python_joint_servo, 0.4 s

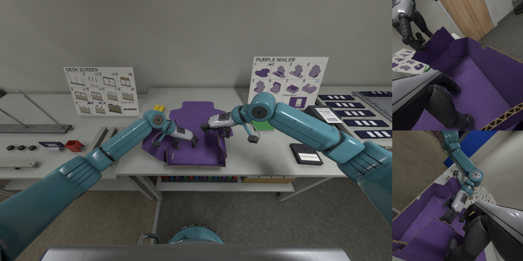R joints 63 39 -62 106 71 -58 -20, 491 -77 128, 16 4 -99, 26 96 8, 29, tips 16 17 107, 16 77 108, 6 44 74. L joints 51 21 -52 79 70 -67 -44, 503 51 17, 0 -1 -100, -15 99 -1, 60, tips 16 -9 124, 21 -82 125, 4 -84 125. Torso joints 289. Base. Head 0 50. Camera 150 0 560, 64 0 -76, 0 -100 0
right.servo_j([1.100, 0.684, -1.090, 1.854, 1.241, -1.016, -0.356])
right.gripper.move(0.029)
right.move_thumb(0.016, 0.017, 0.107)
right.move_index(0.016, 0.077, 0.108)
right.move_middle(0.006, 0.044, 0.074)
left.servo_j([0.890, 0.364, -0.906, 1.381, 1.220, -1.163, -0.773])
left.gripper.move(0.060)
left.move_thumb(0.016, -0.009, 0.124)
left.move_index(0.021, -0.082, 0.125)
left.move_middle(0.004, -0.084, 0.125)
torso.move(0.289)
base.move(0.000, 0.000, 0.000)
head.move(0.001, 0.872)

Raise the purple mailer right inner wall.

right.servo_j([1.105, 0.659, -1.095, 1.839, 1.234, -1.018, -0.355])
left.servo_j([0.876, 0.358, -0.915, 1.349, 1.210, -1.146, -0.796])
left.gripper.move(0.058)
left.move_thumb(0.015, -0.011, 0.124)
left.move_index(0.021, -0.083, 0.126)
torso.move(0.288)
head.move(0.004, 0.873)
